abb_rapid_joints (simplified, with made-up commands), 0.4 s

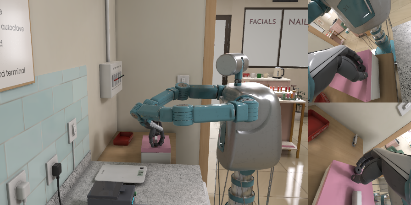R joints 100 -3 -106 56 94 -114 165, 511 -88 982, -1 0 -100, -33 -94 0, 34, tips 16 22 124, 21 71 125, 4 71 125. L joints 94 19 -95 61 127 -90 -100, 491 95 982, 0 0 -100, 76 65 0, 33, tips 15 -23 124, 22 -71 125, 4 -71 125. Torso joints 319. Base. Camera 369 1535 1508, 9 -98 -20, -100 -10 1
T_ROB_R: MoveAbsJ [100.0,-2.6,-106.5,56.3,93.8,-114.3,165.3], v10, fine, tool0;
T_ROB_R: g_MoveTo 34.3;
T_ROB_R: Set_thumb [15.6,22.0,124.3];
T_ROB_R: Set_index [21.3,71.5,125.4];
T_ROB_R: Set_middle [4.2,71.0,125.2];
T_ROB_L: MoveAbsJ [94.4,19.5,-94.7,61.2,127.4,-90.1,-99.5], v10, fine, tool0;
T_ROB_L: g_MoveTo 33.1;
T_ROB_L: Set_thumb [15.2,-22.7,124.2];
T_ROB_L: Set_index [21.6,-70.7,125.2];
T_ROB_L: Set_middle [3.7,-70.9,125.4];
Set_torso [319.5];
Set_base [0.0,0.0,0.0];

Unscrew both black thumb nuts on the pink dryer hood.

T_ROB_R: MoveAbsJ [100.0,-2.6,-106.5,56.4,93.8,-114.3,165.4], v10, fine, tool0;
T_ROB_R: g_MoveTo 20.1;
T_ROB_R: Set_thumb [15.6,28.0,124.3];
T_ROB_R: Set_index [21.3,65.5,125.4];
T_ROB_R: Set_middle [4.2,65.0,125.2];
T_ROB_L: MoveAbsJ [94.5,19.5,-94.8,61.2,127.3,-90.0,-99.4], v10, fine, tool0;
T_ROB_L: g_MoveTo 19.1;
T_ROB_L: Set_thumb [15.2,-29.2,124.2];
T_ROB_L: Set_index [21.6,-65.2,125.2];
T_ROB_L: Set_middle [3.7,-65.5,125.5];
Set_base [-0.1,-0.1,0.0];
